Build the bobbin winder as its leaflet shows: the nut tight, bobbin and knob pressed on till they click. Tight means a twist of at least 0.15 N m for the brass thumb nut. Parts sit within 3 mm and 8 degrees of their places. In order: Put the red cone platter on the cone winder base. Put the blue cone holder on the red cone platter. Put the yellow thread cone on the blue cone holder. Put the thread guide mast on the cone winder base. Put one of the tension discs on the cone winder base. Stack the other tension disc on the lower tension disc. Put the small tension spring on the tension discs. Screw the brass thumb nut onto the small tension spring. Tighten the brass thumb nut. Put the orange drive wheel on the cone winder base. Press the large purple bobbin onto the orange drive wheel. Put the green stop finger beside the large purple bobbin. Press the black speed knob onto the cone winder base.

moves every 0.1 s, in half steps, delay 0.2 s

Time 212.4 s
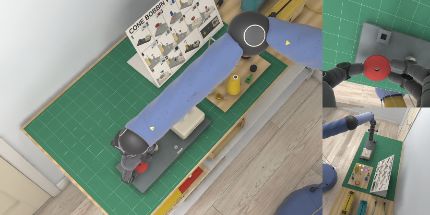C565 R456860362505600501551497586048t500464661i515535663m485535664e544730409

R501506498
R501508498m500498499
R501508498
R501508498
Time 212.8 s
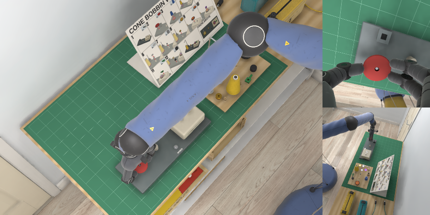C565 R456861362505600501551497586048t500464661i515535663m485535664e544731409

R501508498
R503508497
R503508497
R502510500
